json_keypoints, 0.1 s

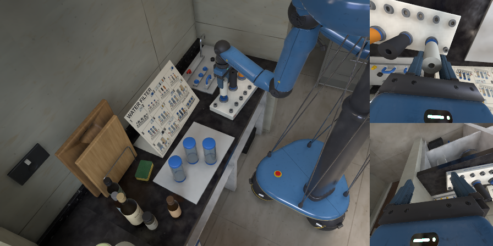R 355 -82 957, 27 13 -95, -43 90 0, 94. L 412 337 935, 0 0 -100, -45 89 0, 41. Base. Camera -513 856 1988, 59 -17 -79, -44 -89 -13
{"right": {"points": [322.9, -97.6, 1071.5, 379.9, -133.5, 957.0, 330.4, -30.8, 956.9]}, "left": {"points": [411.7, 336.2, 1054.6, 398.2, 363.8, 934.7, 425.9, 309.5, 934.6]}, "base": [0.0, 0.0, 0.000]}

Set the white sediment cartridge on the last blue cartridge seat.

{"right": {"points": [322.7, -97.5, 1071.6, 379.8, -133.4, 957.1, 330.2, -30.7, 957.0]}, "left": {"points": [412.5, 338.0, 1049.8, 401.2, 360.8, 929.8, 424.6, 315.1, 929.9]}, "base": [0.1, -0.1, 0.000]}
